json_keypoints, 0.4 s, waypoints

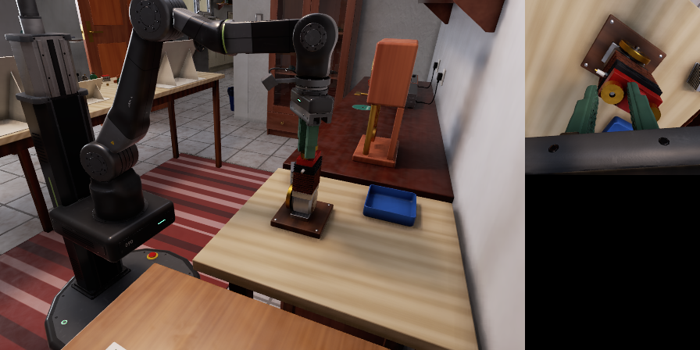R 641 69 192, 1 0 -100, -70 72 0, 31. Base. Camera 871 -540 448, -43 78 -45, 87 49 2
{"arm": {"points": [640.7, 68.4, 311.7, 659.1, 50.5, 191.8, 623.7, 87.0, 191.7]}, "base": [0.0, 0.0, 0.000]}

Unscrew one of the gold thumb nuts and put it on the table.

{"arm": {"points": [640.5, 68.1, 311.9, 648.0, 61.5, 191.9, 633.6, 75.4, 191.9]}, "base": [-0.3, -0.1, 0.000]}
